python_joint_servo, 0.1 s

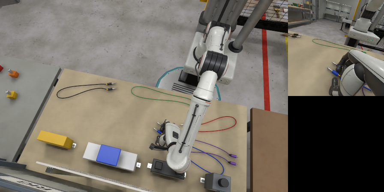R joints 0 59 65 -56 116 153, 610 -117 825, -1 -37 -93, -100 1 1, 13, tips 25 42 155, 25 90 156, 9 62 105, -14 57 94, -30 55 84. Torso joints 522. Base. Camera 877 -102 1875, -40 -16 -90, -35 94 -1
arm.servo_j([0.006, 1.034, 1.137, -0.979, 2.033, 2.679])
arm.gripper.move(0.013)
arm.move_thumb(0.025, 0.042, 0.155)
arm.move_index(0.025, 0.090, 0.156)
arm.move_middle(0.009, 0.062, 0.105)
arm.move_ring(-0.014, 0.057, 0.094)
arm.move_little(-0.030, 0.055, 0.084)
torso.move(0.522)
base.move(0.000, 0.000, 0.000)

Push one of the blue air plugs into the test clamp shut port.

arm.servo_j([0.006, 1.034, 1.140, -0.970, 2.014, 2.693])
arm.move_index(0.025, 0.092, 0.157)
arm.move_middle(0.009, 0.062, 0.106)
arm.move_little(-0.030, 0.055, 0.085)
